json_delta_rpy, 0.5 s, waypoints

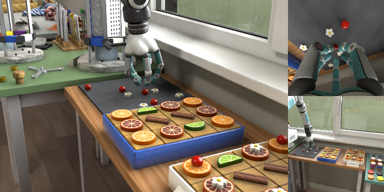R 646 26 59, 12 2 -99, 97 19 12, 30, tips 0 -23 146, 22 -7 146, 13 19 146, -14 18 146, -22 -7 146. Base. Camera 211 -940 400, 38 85 -35, 91 -41 -1

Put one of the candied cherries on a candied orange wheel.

{"arm": {"position": {"x": 0.5, "y": -1.0, "z": -26.6}, "rotation": {"roll": -0.1, "pitch": 0.0, "yaw": 0.0}, "thumb": {"thumb_x": 0.0, "thumb_y": 1.0, "thumb_z": 0.0}, "index": {"index_x": -1.0, "index_y": 0.0, "index_z": 0.0}, "middle": {"middle_x": -1.0, "middle_y": -1.0, "middle_z": 0.0}, "ring": {"ring_x": 0.0, "ring_y": 0.0, "ring_z": 1.0}, "little": {"little_x": 1.0, "little_y": 0.0, "little_z": 0.0}}, "base": {"forward": 0.0, "left": 0.2, "turn_left": 0.0}}
